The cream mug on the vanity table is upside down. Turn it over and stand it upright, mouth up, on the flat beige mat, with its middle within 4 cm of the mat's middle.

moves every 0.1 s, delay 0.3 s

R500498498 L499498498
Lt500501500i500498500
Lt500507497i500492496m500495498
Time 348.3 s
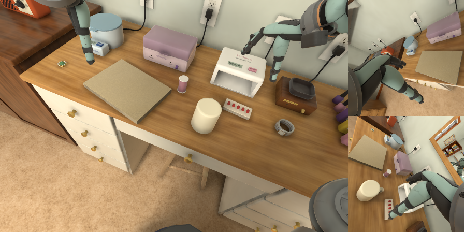C554 R554558334500600500461500592081t513490603i518589604m503590605e617505262 L463550327500600500539500408081t513511603i518411604m503410605e416496255

L500499499t500513493i500486493m500489494
Lt499517489i500482488m500482489
Lt499515489i500485489m500487490
R499498499 Lt499510491i500490491m500491492
Li500494493m500494494
Lt499502498i500497496
Lt500501499m500497498
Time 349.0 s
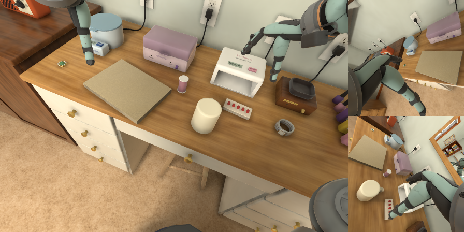C554 R554558334500600500461500592081t513490603i518589604m503590605e617505262 L463550327500600500539500408081t512529591i518393594m503394594e416496255

Rt500499500i500502500 Lt501500500
Rt500493497i500508496m500505498
Rt500486493i500511494m500512494
Rt499483489i500518488m500516489
Rt500485488i500516488m500516488
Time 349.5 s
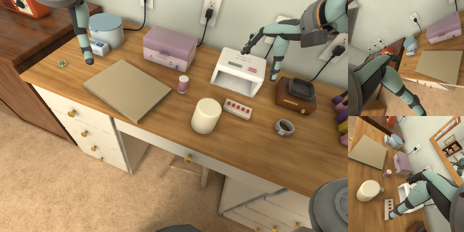C554 R554558334500600500461500592081t512488603i518590604m503590605e617505262 L463550327500600500539500408081t512531589i518390590m503389591e416496255

Ri500513490m500511491
Ri500507493
Ri500503496
Ri500499500m500499501
R496503498500499500500t500505505i500491507m500493506
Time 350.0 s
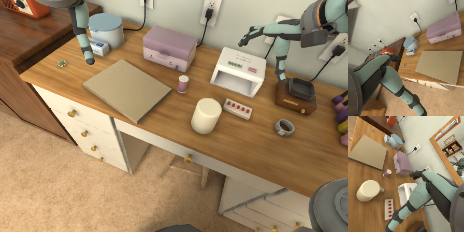C554 R554558334500600500461500592081t512470590i518609592m503610592e617505262 L463550327500600500539500408081t513531589i518390590m503389591e416496255

R489509498500496500500t500510508i500488509m500488509
R482516498501491500500t500511509i500491507
R477523498501487500500t500509506i500494504m500494504
R477527498500484500500t500502502i500497501m500499500
R479529498500482500500t500504501i500490504m500496501
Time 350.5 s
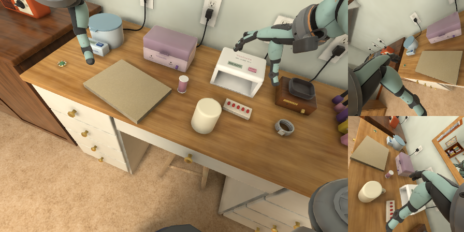C554 R549563334500600500454500589081t512477596i518600598m503601599e617508267 L463550327500600500539500408081t513531589i518390590m503389591e416496256

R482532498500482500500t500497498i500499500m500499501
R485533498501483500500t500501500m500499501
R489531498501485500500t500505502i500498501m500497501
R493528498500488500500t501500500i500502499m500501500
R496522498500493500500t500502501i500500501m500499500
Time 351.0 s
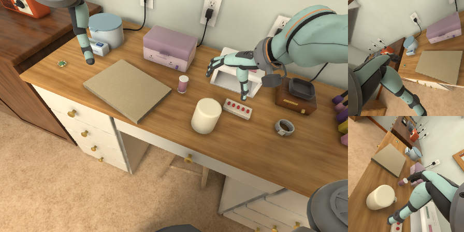C554 R538581333500600500428500569081t512480598i518595600m503597601e617518281 L463550327500600500539500408081t513531589i518390590m503389591e416496255

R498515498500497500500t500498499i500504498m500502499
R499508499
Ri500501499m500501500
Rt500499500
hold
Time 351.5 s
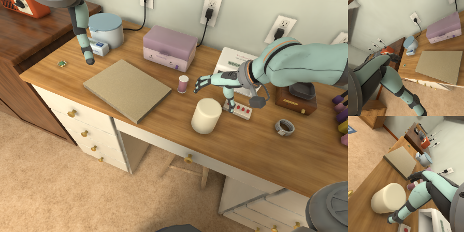C554 R536592333500600500420500560081t513482599i518597600m503597601e617525286 L463550327500600500539500408081t513531589i518390590m503389591e416496255

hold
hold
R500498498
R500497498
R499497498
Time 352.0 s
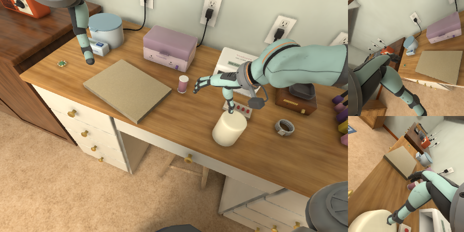C554 R536592333500600500420500560081t513482599i518597599m503598601e617525286 L463550327500600500539500408081t513531589i518390590m503389591e416496255

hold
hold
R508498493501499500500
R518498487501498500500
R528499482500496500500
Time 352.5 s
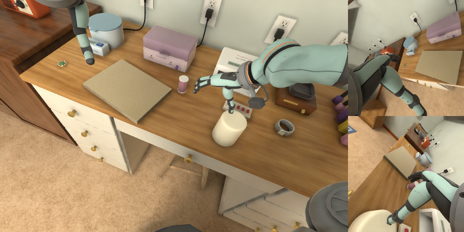C554 R536592333500600500420500560081t513482599i518597599m503598601e617524286 L463550327500600500539500408081t513531589i518390590m503389591e416496255

R532503479499495500500
R527512482500496500500
R519521488500497500500t500503501i500498501m500497501
R511523494i500499500m500499500
R504521497500499499500t500509503i500496502m500497501
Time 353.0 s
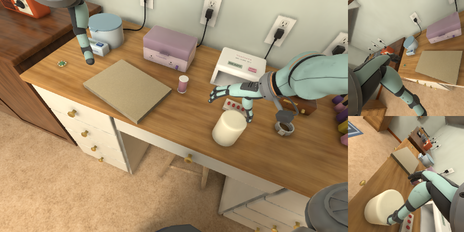C554 R550595324499600501416499554081t513482599i518597599m503598601e617511273 L463550327500600500539500408081t513531589i518390590m503389591e416496256

R500516498t500503502i500497502m500496503
R499510498i500498502
R499504498500500500500i500498502m500497502
Rt500501500i500499501m500498501
Rt500509502i500493502m500495501
